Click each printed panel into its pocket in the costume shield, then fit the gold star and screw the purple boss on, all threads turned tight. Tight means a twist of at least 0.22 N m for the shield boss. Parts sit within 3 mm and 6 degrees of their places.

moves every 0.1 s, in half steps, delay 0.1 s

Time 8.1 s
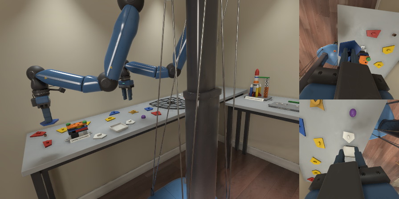C514 R458561512500600500587500451034e536516506 L372561431500600500448500585012e450517437

hold
hold
R501504501 L501502501
R501514499e500514500 L501514499e500514500
R500526497e500530500 L500528497e500530500
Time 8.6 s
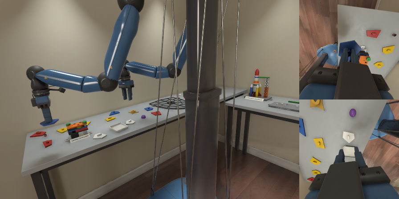C514 R458562513500600500587500451034e537518506 L372562432500600500448500585012e451518438

R499540499e500540500 L499540499e500540500
R499550501e500542500 L500550500e500542500
R499550501e500542500 L501550501e503542500
R501542501e500540500 L501542501e500540500
R501536499e500540500 L500536500e500538500
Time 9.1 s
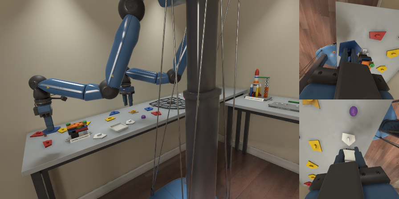C514 R458574513500600500587500451034e537529506 L372574432500600500448500585012e451530438

R501538499e500540500 L500538500e500540500
R501538499e500540500 L500538500e500540500
R500538500e500540500 L500536500e500540500
R500540500e500540500 L500538500e500540500
R500538500e500540500 L500538500e500540500
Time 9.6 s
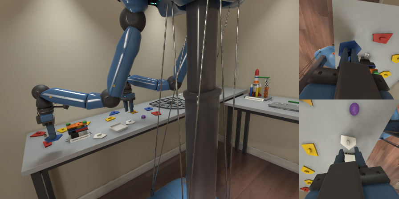C514 R458585513500600500587500451034e537540506 L372585432500600500448500585012e451541438

R500530500e499540501 L500532500e497540500
R500516500e497530500 L500516500e497530500
hold
hold
hold
